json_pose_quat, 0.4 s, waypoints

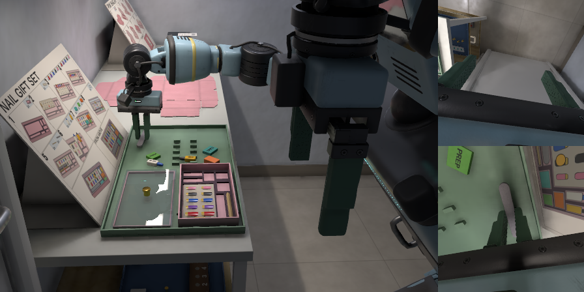R 644 -461 29, 0 0 -100, 100 -9 0, 14. L 387 261 332, 0 0 -100, 0 100 0, 110. Base. Camera 494 582 536, -5 -88 -46, -100 5 2
{"right": {"position": [0.644, -0.461, 0.029], "rotation": [0.003, 0.737, 0.676, 0.000], "gripper": 0.014}, "left": {"position": [0.387, 0.261, 0.332], "rotation": [0.000, 0.000, 1.000, 0.000], "gripper": 0.110}, "base": [0.000, 0.000, 0.000]}

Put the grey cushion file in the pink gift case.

{"right": {"position": [0.596, -0.382, 0.065], "rotation": [0.001, 0.727, 0.686, 0.001], "gripper": 0.010}}
